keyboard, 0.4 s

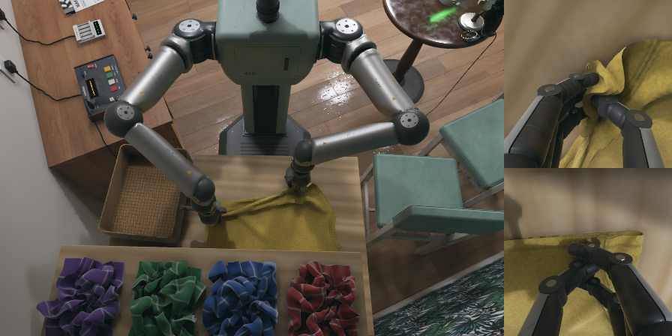R -172 1236 309, 0 100 3, 2 -3 100, 0, tips 0 7 140, 23 -13 140, 0 17 152, -23 -14 140. L 135 1246 439, 0 100 2, 52 2 -86, 1, tips 0 11 145, 23 4 145, 0 -7 149, -23 2 145. Base. Camera 2008, -2 93 38, 100 3 0

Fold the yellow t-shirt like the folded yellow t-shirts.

R> a1 r2 L> d4 r24 s4 i1 e3 x1
